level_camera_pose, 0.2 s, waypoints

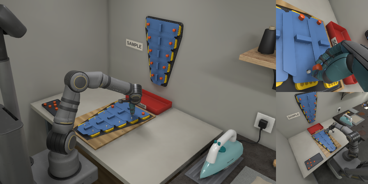R -5 750 1247, 0 100 0, -2 0 100, 10, tips 13 28 104, 18 51 105, 3 49 106. Base. Camera 809, 2 44 90, 100 -4 0
R499687562500600500498500600010t500500500i500500500m500500500 B500500500

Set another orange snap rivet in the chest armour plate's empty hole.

R499690562500600500498500600000t500507498i499495498m500497499
